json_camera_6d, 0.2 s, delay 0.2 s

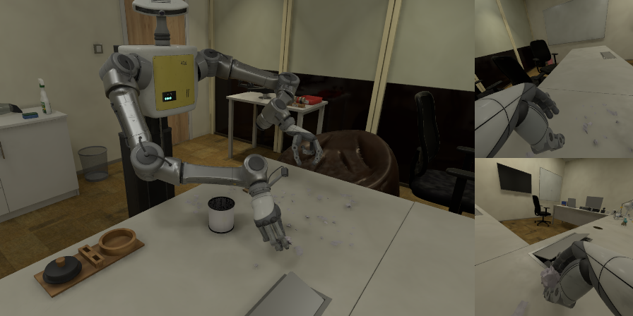R 130 239 899, 43 89 16, -22 27 -94, 24, tips 15 30 135, 26 71 136, 7 70 136, -11 44 70. L 260 13 1174, 3 100 -7, -100 4 6, 38, tips 14 -23 134, 26 -78 135, 7 -78 135, -11 -44 71. Base. Camera 1365, 2 -93 -37
{"right": {"position": [0.130, 0.239, 0.899], "rotation": [0.876, -0.368, -0.311, -0.218, 0.273, -0.937], "gripper": 0.024, "thumb": [0.015, 0.030, 0.135], "index": [0.026, 0.071, 0.136], "middle": [0.007, 0.070, 0.136], "ring": [-0.011, 0.044, 0.070]}, "left": {"position": [0.260, 0.013, 1.174], "rotation": [-0.065, -0.069, -0.995, -0.997, 0.038, 0.062], "gripper": 0.038, "thumb": [0.014, -0.023, 0.134], "index": [0.026, -0.078, 0.135], "middle": [0.007, -0.078, 0.135], "ring": [-0.011, -0.044, 0.071]}, "base": [0.000, 0.000, 0.000]}

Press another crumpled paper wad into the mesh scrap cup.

{"right": {"position": [0.127, 0.228, 0.899], "rotation": [0.876, -0.368, -0.311, -0.218, 0.274, -0.937], "gripper": 0.009, "thumb": [0.016, 0.033, 0.134], "index": [0.026, 0.070, 0.136], "middle": [0.007, 0.066, 0.135], "ring": [-0.011, 0.044, 0.068]}, "left": {"position": [0.260, 0.013, 1.174], "rotation": [-0.065, -0.068, -0.996, -0.997, 0.038, 0.062], "gripper": 0.039, "thumb": [0.014, -0.023, 0.134], "index": [0.026, -0.077, 0.135], "middle": [0.007, -0.079, 0.135], "ring": [-0.011, -0.044, 0.071]}, "base": [0.000, 0.000, 0.000]}
